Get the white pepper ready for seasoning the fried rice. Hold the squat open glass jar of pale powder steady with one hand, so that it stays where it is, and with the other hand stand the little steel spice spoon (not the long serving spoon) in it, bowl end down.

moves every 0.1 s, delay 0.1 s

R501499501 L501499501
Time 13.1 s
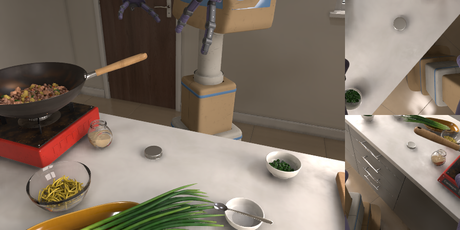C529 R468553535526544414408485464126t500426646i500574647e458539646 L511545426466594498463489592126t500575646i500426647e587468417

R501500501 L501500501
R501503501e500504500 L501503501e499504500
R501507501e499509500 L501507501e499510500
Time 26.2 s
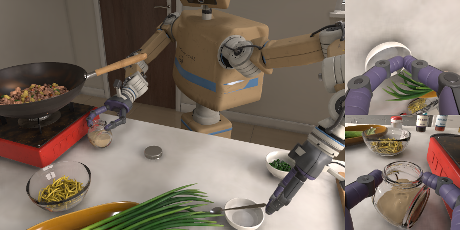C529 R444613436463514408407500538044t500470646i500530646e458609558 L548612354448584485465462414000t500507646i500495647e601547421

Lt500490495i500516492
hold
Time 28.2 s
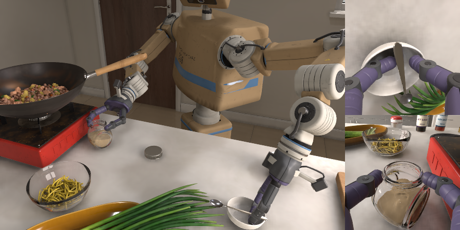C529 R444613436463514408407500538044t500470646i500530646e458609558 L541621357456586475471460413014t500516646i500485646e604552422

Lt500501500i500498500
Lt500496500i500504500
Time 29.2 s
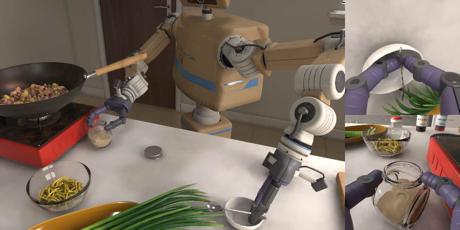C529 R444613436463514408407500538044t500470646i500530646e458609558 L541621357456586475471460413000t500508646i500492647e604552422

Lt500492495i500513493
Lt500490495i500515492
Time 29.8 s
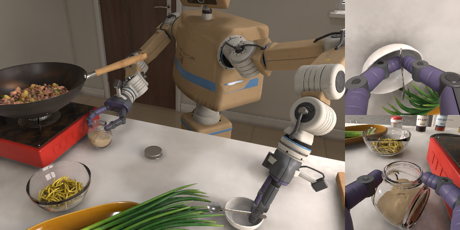C529 R444613436463514408407500538044t500470646i500530646e458609558 L541621357456586475471459413000t500507645i500494646e604552422

L501489501
L501486501
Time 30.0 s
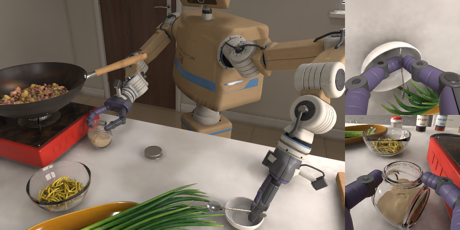C529 R444613436463514408407500538044t500470646i500530646e458609558 L541620358456586475471459413000t500507646i500494646e604552422

L500484502
L500483502
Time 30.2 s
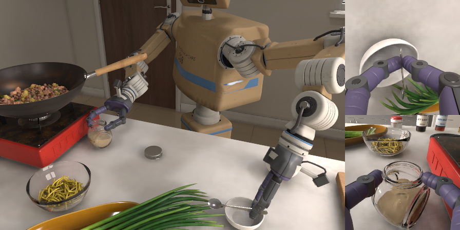C529 R444613436463514408407500538044t500470646i500530646e458609558 L541618357456586474471459413000t500507646i500494646e604551422

L501484502
L500486501
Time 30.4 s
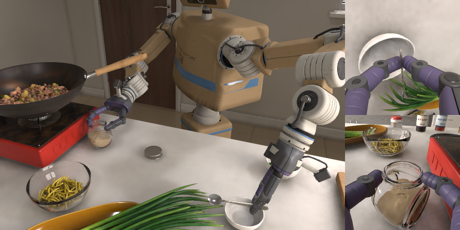C529 R444613436463514408407500538044t500470646i500530646e458609558 L541615358456586474471459413000t500507646i500494646e604549423

L500491502
hold
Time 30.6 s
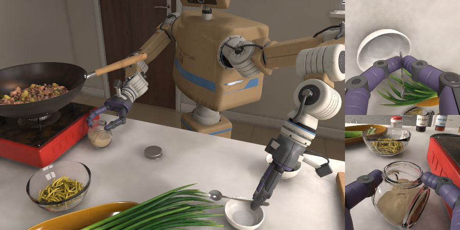C529 R444613436463514408407500538044t500470646i500530646e458609558 L541612358456586474471459413000t500507646i500494646e603548423

hold
L500498502500501500500
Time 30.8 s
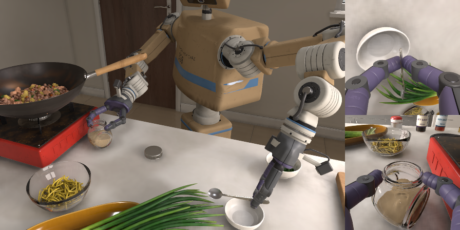C529 R444613436463514408407500538044t500470646i500530646e458609558 L541611358456586475471460413000t500507646i500494646e603548423

L496496504498504502500
L490493507496509503500
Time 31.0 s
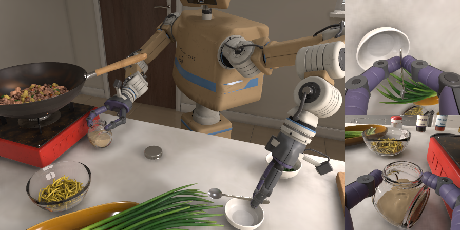C529 R444613436463514408407500538044t500470646i500530646e458609558 L541611358456586475471460413000t500507646i500494646e603548423

L485489510493513504500
L481487513492516505500
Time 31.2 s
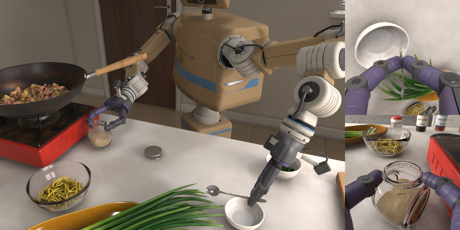C529 R444613436463514408407500538044t500470646i500530646e458609558 L539610359453584475467457416000t500507646i500494646e604548423

L480487515491517506500
L479487515490517506500
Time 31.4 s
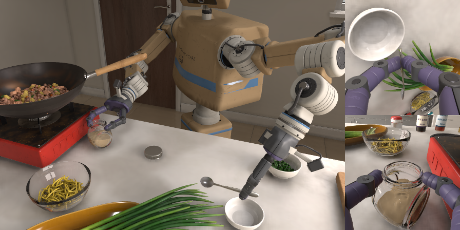C529 R444613436463514408407500538044t500470646i500530646e458609558 L535608361447581476459451423000t500507646i500494646e605549424

L478487515489516506500
L478487515489516506500
